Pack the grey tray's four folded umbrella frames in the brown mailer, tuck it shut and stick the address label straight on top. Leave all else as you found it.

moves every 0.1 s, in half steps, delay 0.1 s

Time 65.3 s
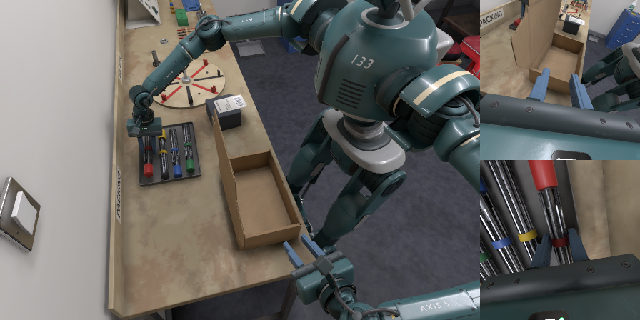C551 R414703432491598480403487482029e475617484 L527658322463538585592500540034e615608289

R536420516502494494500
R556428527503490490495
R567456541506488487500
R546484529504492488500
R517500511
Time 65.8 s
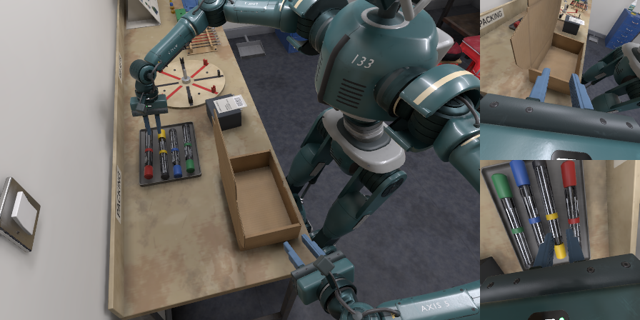C551 R427686439499599483403495474022e478608497 L527658322463538585592500540034e615608289

hold
R498502499500500500515
R488512496499502504500
R472528490498506506500
R460544483498508506500
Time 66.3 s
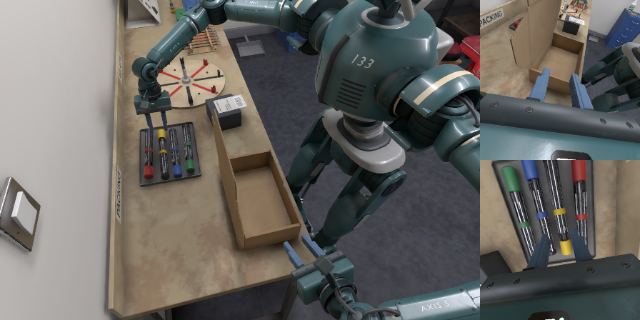C551 R424689438498598482403493476037e477610495 L527658322463538585592500540034e615608289

R452550480497508507500
R458552482497506507500
R468552485498504506500
R483548486499502504500
R492542488
